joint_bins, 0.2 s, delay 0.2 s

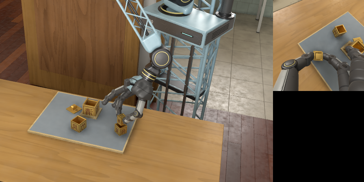R joints 15 58 46 133 59 -63 51, 595 144 94, 50 -20 -84, -28 -96 6, 22, tips 0 -24 175, 30 94 176, 0 21 178, -30 94 176. Torso joints 613. Camera 1535 868 1005, -68 -48 -55, -62 78 7

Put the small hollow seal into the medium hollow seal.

128 130 127 127 126 127 129 11 128 128 128 128 128 128 128 128 128 128 128 128 129
